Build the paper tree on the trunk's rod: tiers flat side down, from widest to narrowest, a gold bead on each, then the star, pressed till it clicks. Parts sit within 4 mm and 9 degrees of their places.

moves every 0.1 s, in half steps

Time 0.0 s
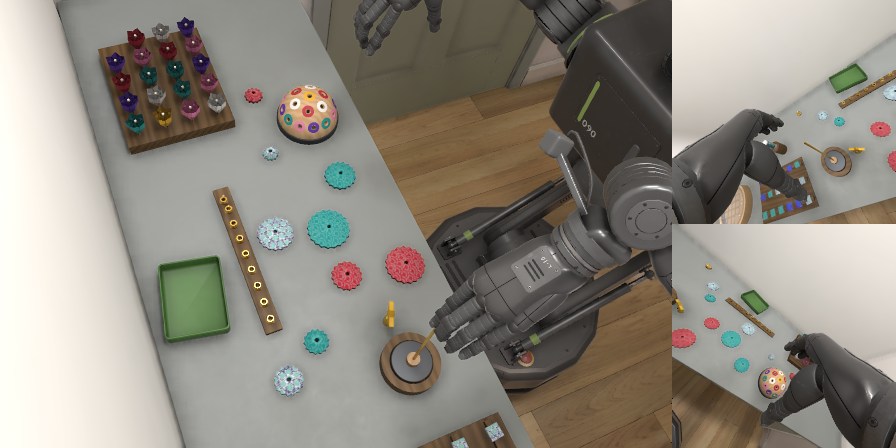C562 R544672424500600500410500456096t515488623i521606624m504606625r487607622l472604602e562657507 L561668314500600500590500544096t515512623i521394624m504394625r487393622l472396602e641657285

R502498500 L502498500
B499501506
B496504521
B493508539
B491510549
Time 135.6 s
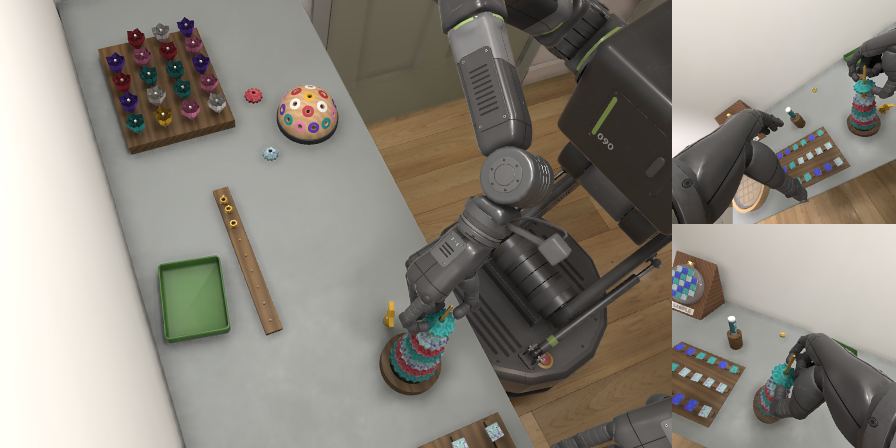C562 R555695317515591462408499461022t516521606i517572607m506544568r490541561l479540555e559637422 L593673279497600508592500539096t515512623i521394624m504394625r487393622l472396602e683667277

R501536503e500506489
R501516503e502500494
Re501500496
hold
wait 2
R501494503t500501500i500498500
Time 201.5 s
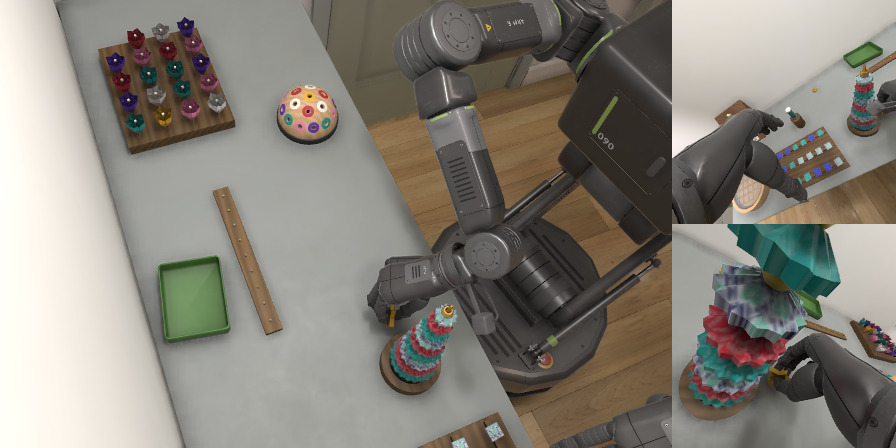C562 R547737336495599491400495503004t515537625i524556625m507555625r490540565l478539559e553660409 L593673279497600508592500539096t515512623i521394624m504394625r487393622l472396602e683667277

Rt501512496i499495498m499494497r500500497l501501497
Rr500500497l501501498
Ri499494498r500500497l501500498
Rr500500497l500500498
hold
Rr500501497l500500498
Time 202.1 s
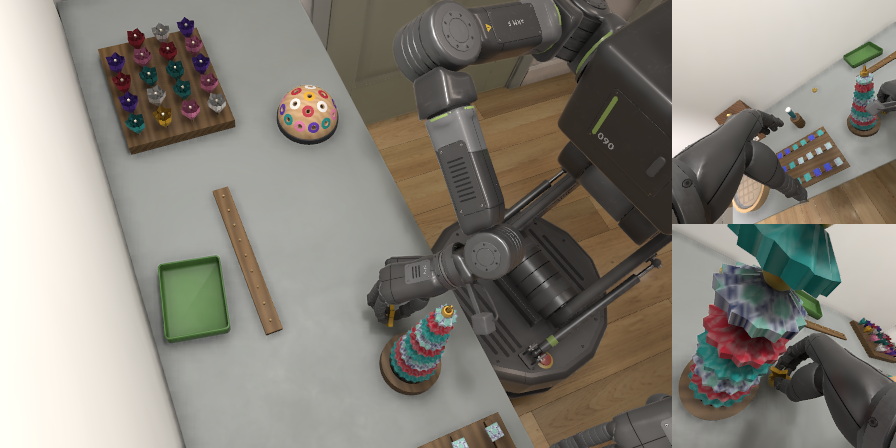C562 R547737336495599491400495503003t515538624i524557625m506555625r490540560l479540554e553660409 L593673279497600508592500539096t515512623i521394624m504394625r487393622l472396602e683667277

R501488503
R501468503r500501498l500501498
R501444503
R501422503r499501498
R499408502
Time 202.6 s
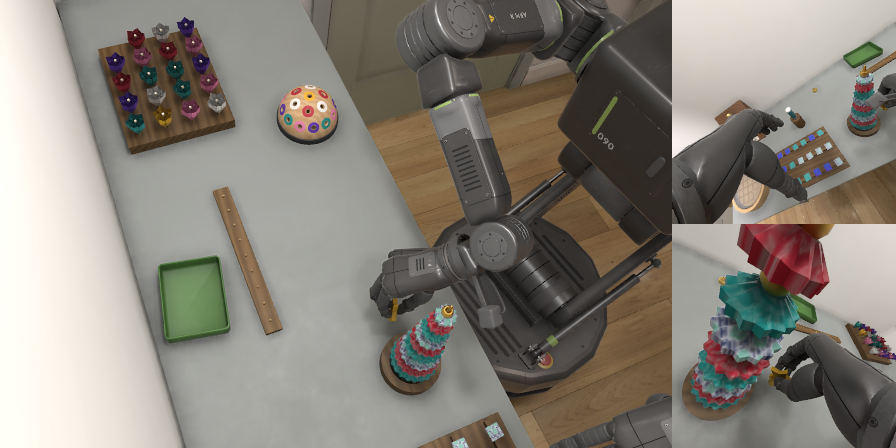C562 R547729336495599491400495503003t515538624i524557625m506555625r490541557l478541552e554655411 L593673279497600508592500539096t515512623i521394624m504394625r487393622l472396602e683667277

R499400504r499501499l500501499
R499402502500496500500
R502400501500492500500
R503396497500482500500
R504394495500474500500
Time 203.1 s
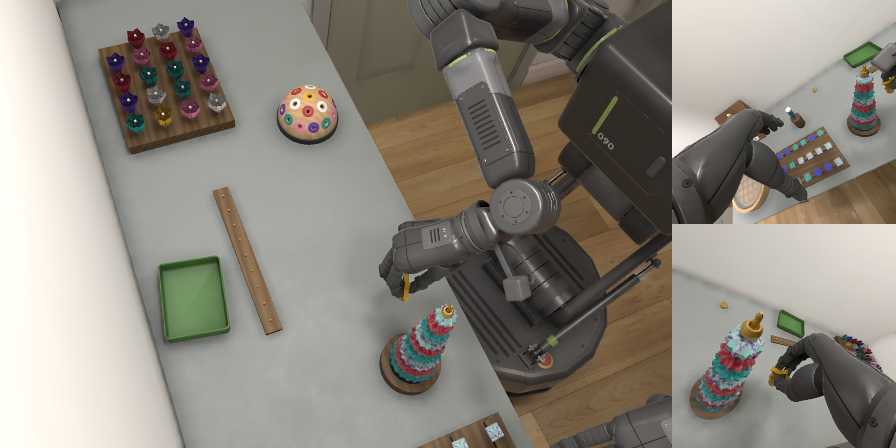C562 R547705335495599491400495498003t515538624i524557625m506555625r490542556l478542551e556645417 L593673279497600508592500539096t515512623i521394624m504394625r487393622l472396602e684667277

R506392489500466500500
R508392484500462500500
R510390478500462500500
R514388473500464500500
R520398463500472500500
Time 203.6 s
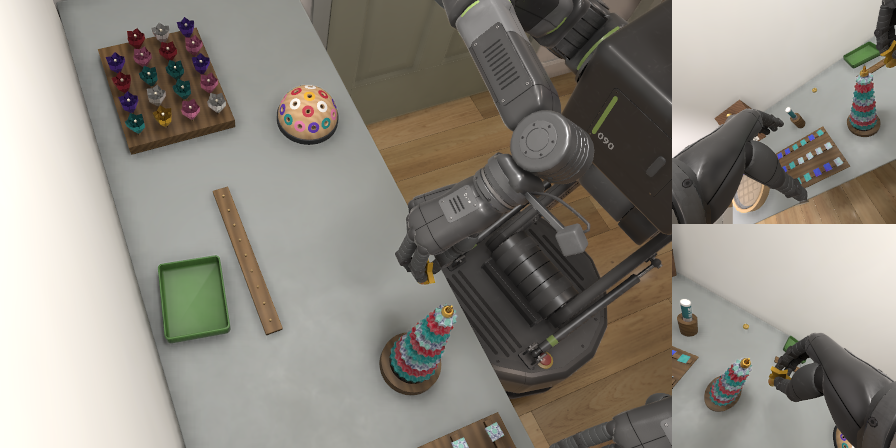C562 R549678330498600490405495468003t515538624i524557625m506555625r490542556l478542551e559637422 L593673279497600508592500539096t515512623i521394624m504394625r487393622l472396602e683667277

R525416450500484500500
R527446444
R524478451
R516498468497500501500
hold
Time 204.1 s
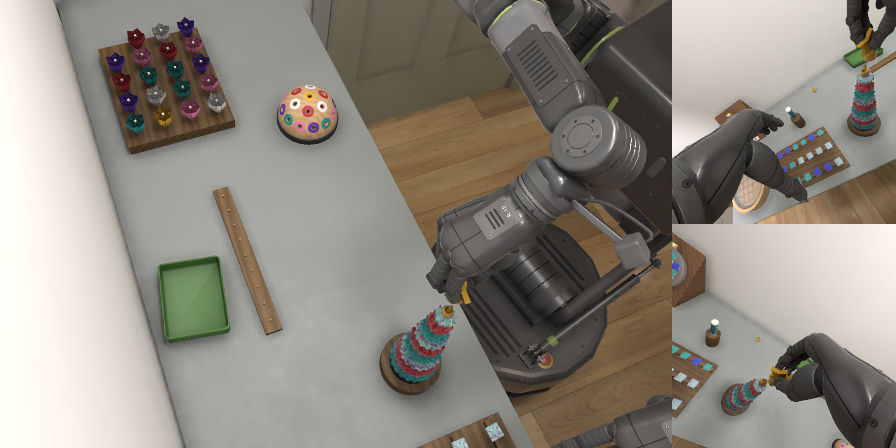C562 R555667318499600491408495462003t515538624i524557625m506555625r490542556l478542551e567635411 L593674278497600508592500539096t515512623i521394624m504394625r487393622l472396602e683667277

R501500498
Rt500511497m500494498r500501500
hold
hold
hold
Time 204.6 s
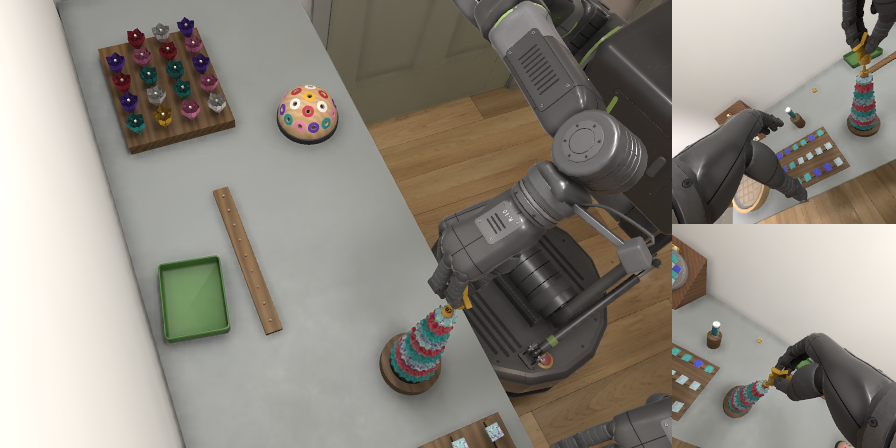C562 R555667318499599490408495462003t515537625i524556625m506555626r490543556l478542551e567635410 L593673279497600508592500539096t515512623i521394624m504394625r487393622l472396602e683667277

hold
R500506504500496500500
R499516504500494500500
R499522504500494500500
R499520502500494500500
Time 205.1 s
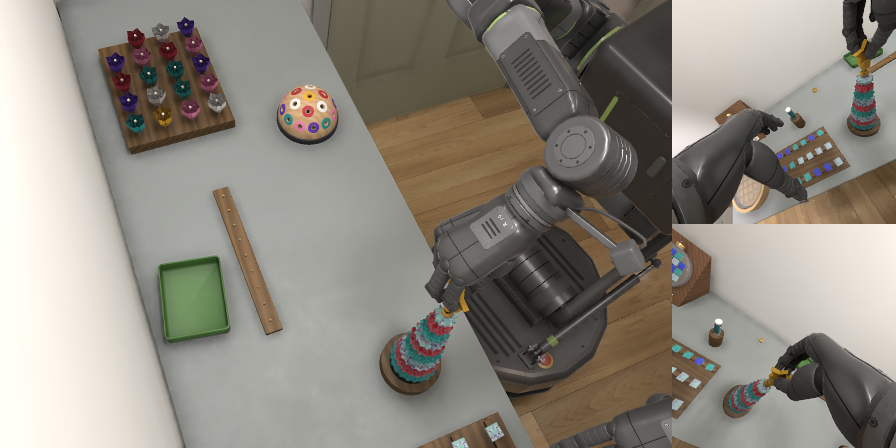C562 R555670318499599490409495459003t515537625i524556625m506555626r490543556l478542551e565636411 L593673279497600508592500539096t515512623i521394624m504394625r487393622l472396602e683667277

R501512503
hold
hold
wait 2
R501502503t501517493i499492497m499491495
R501504503t502522491i498490496m499489494
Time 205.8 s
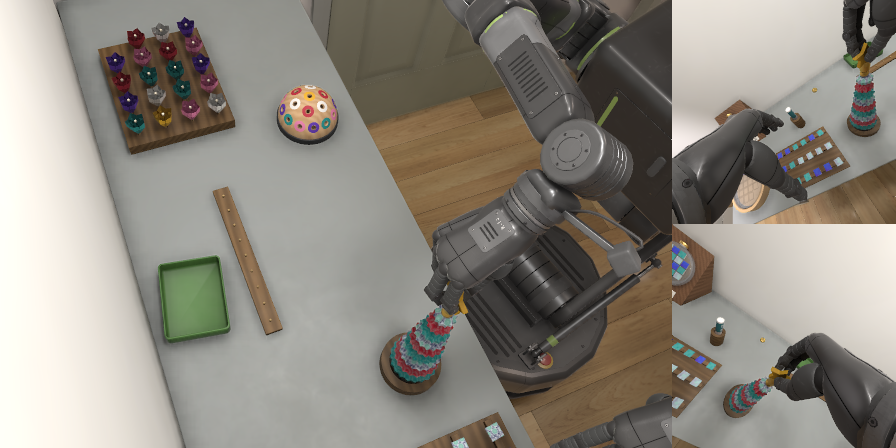C562 R555672318499599490410495458003t515538625i524556625m506555626r490543556l478542551e565637412 L593673279497600508592500539096t515512623i521394624m504394625r487393622l472396602e683667277

R501508503
R500512504t502522491i498489496m499488494
hold
hold
hold
R499504502
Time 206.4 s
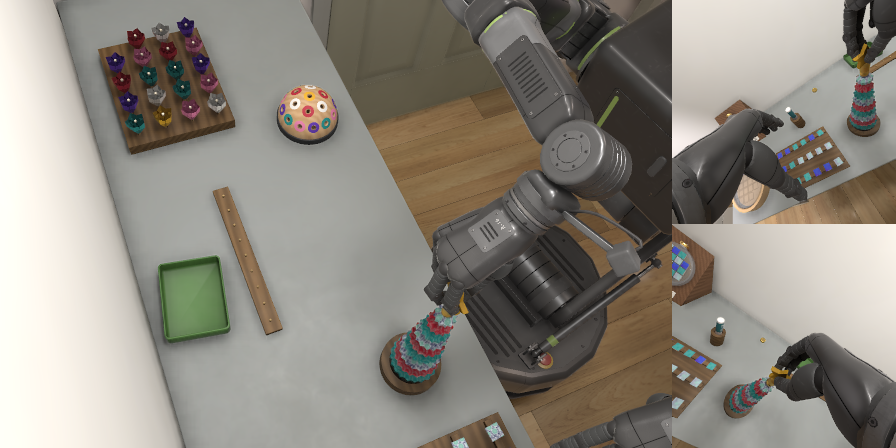C562 R555672318499599489410494458002t515538624i524556625m506555625r490543556l478542551e564637412 L593673279497600508592500539096t515512623i521394624m504394625r487393622l472396602e683667277

R499500502
R501496503
R500496504
R500496504
hold
hold
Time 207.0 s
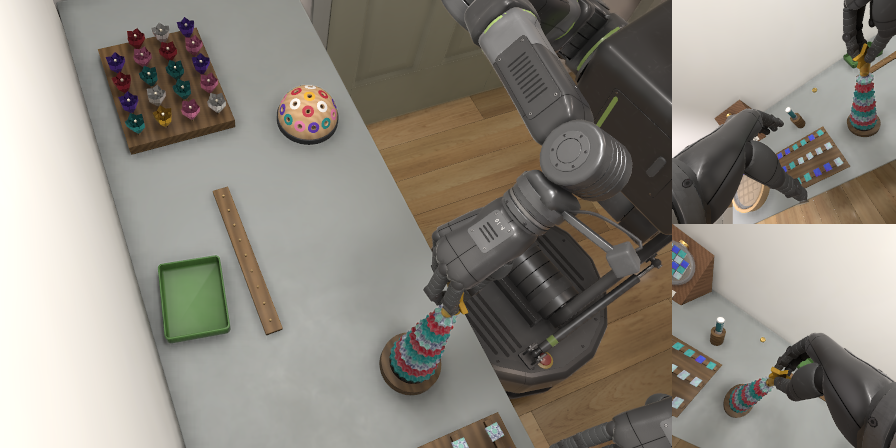C562 R555672318499599490410495457002t515538624i524556625m506555625r490543556l478542551e565637412 L593673279497600508592500539096t515512623i521394624m504394625r487393622l472396602e683667277

R501494503
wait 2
R500494504t501517494i498492497m500491496
Rt500506498i499497499m500497499
Rt500499500i500501500m500501500
Rt500499500i500501500
Rt500499500i500502500m499502500
Rt500498500i500502500m500502500
Rt500496500i500505500m500505500r500499501l500499501
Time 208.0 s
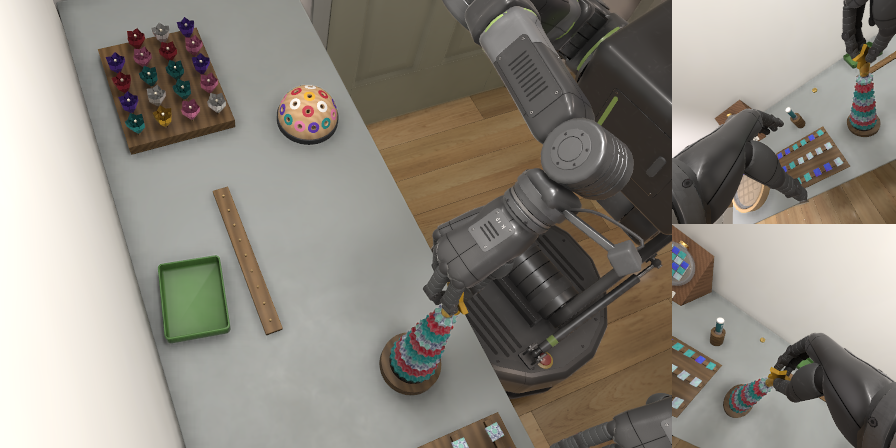C562 R555672318499599490410495457008t515535625i524558625m506557626r490543556l478542551e565637412 L593673279497600508592500539096t515512623i521394624m504394625r487393622l472396602e683667277

Ri500503500r500498504l500500503
Rm500503499r500499504l500499504
Rr500499507l501497504
Ri499500500l501498505
Rr500499505
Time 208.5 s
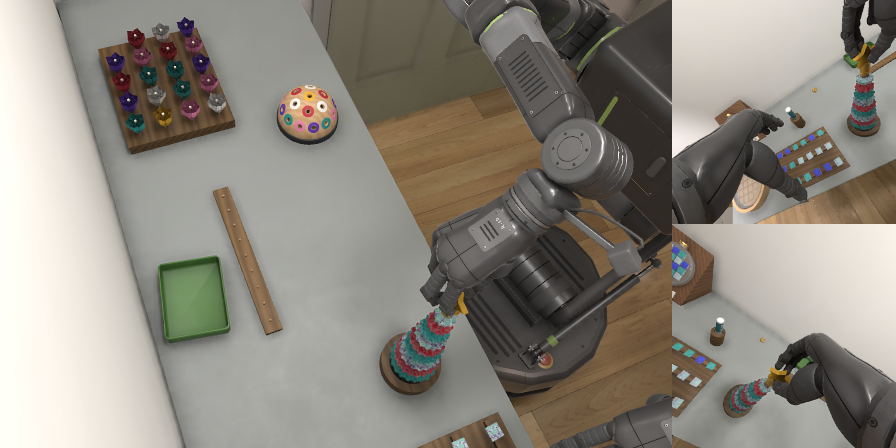C562 R555672318499599490410495457015t515532625i524561625m506561625r490540563l478539556e565637412 L593673279497600508592500539096t515512623i521394624m504394625r487393622l472396602e683667277

Rr500500502
Rr500500502l500500502
Rr500500501
hold
R500488504t500495500i500505500m500505500l501500500e506494502
R498472510t500490500i500511500m500511500e509486503
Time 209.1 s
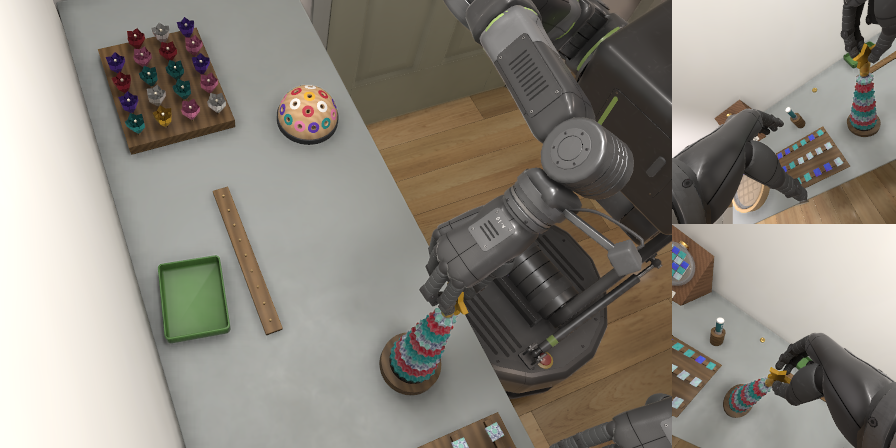C562 R555671318499599490410495457016t515531625i523562625m506562625r490540566l478539560e565636412 L593673279497600508592500539096t515512623i521394624m504394625r487393622l472396602e683667277

R492450523t500486500i500515500m500515500
R483436541m500511500
R470438564
R460456585
R453474598
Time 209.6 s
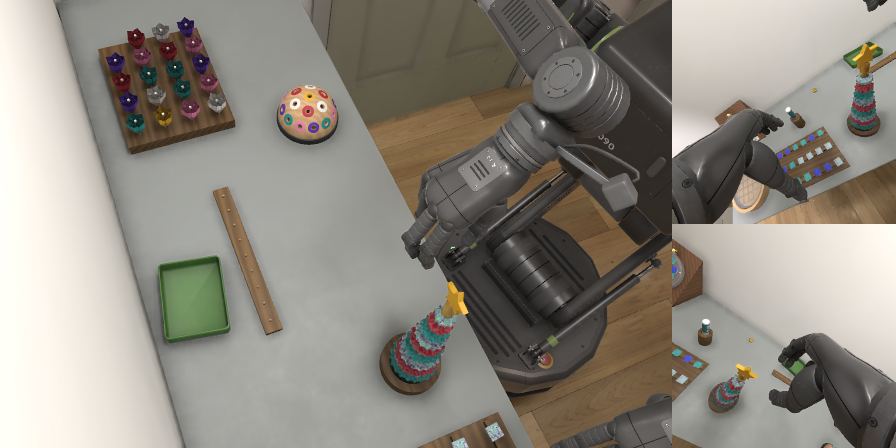C562 R550659328499599490410495457044t515517625i523577625m506577625r490540566l479539560e563632422 L593673279497600508592500539096t515512623i521394624m504394625r487393622l472396602e683667277

R455484600
R462486586
R472490564
R484492539
R493496519
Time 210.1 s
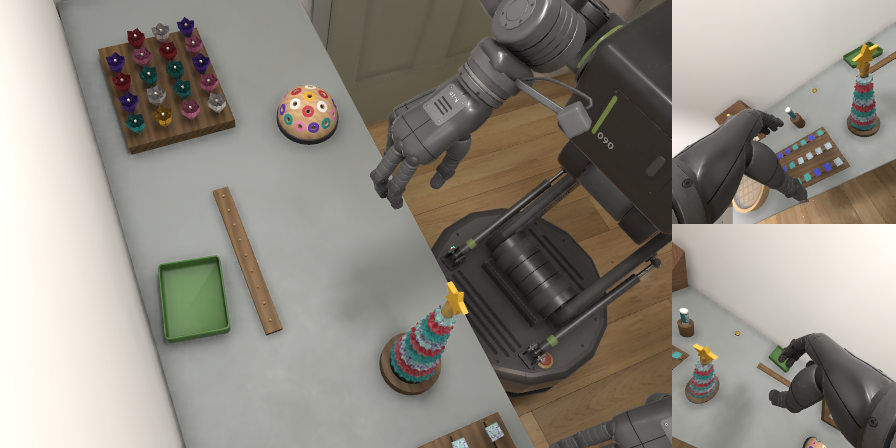C562 R541657346499599490410495457045t515517625i523577625m506577625r490540566l479539560e557633438 L593673279497600508592500539096t515512623i521394624m504394625r487393622l472396602e684667277

hold
hold
hold
hold
hold
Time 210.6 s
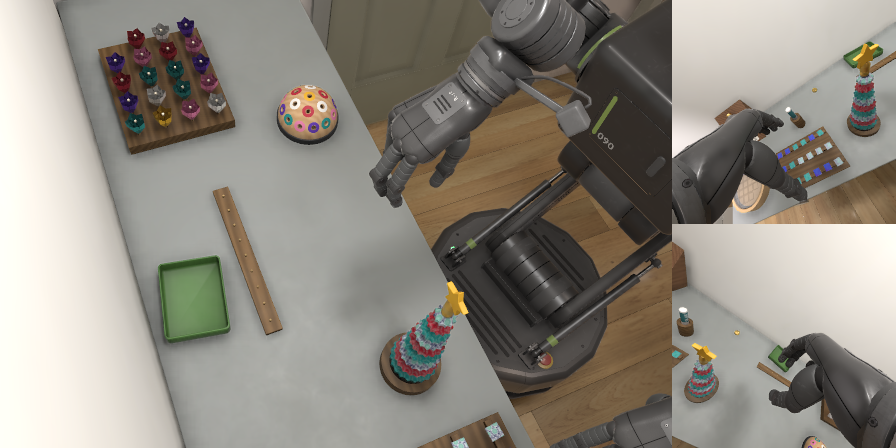C562 R541657347499599490410495457045t515517625i523577625m506577625r490540566l479539560e557633439 L593673279497600508592500539096t515512623i521394624m504394625r487393622l472396602e684667277

hold
hold
hold
hold
hold
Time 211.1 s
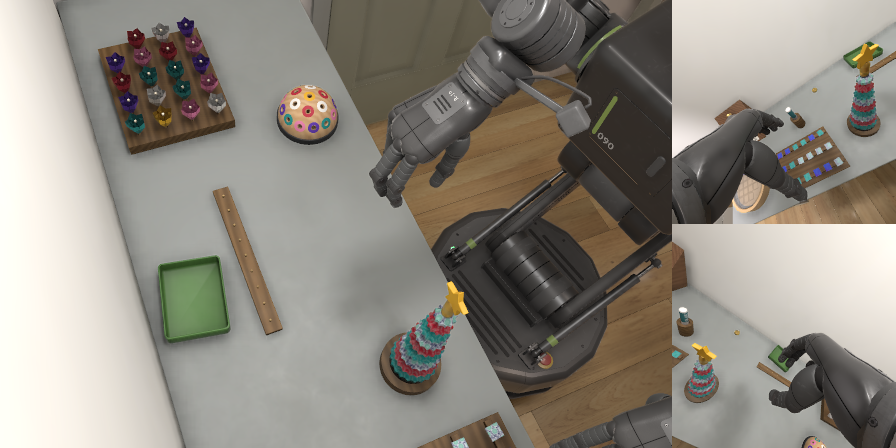C562 R541657347499599490410495457045t515517625i523577625m506577625r490540566l479539560e557633439 L593673279497600508592500539096t515512623i521394624m504394625r487393622l472396602e684667277

done
